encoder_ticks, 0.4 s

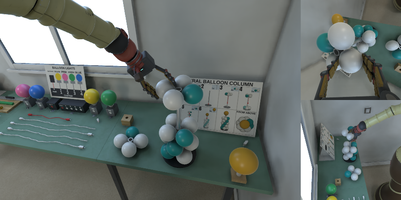R joints -15 3 32 91 -42 36 4, 684 60 406, 48 -28 -83, -53 66 -53, 78. Torso joints 337. Camera 192 -329 822, 57 56 -60, 63 -77 -10
1881,2084,2412,3084,1569,2455,2090,78,337

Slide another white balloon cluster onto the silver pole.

1881,2090,2443,3084,1522,2428,2144,70,337
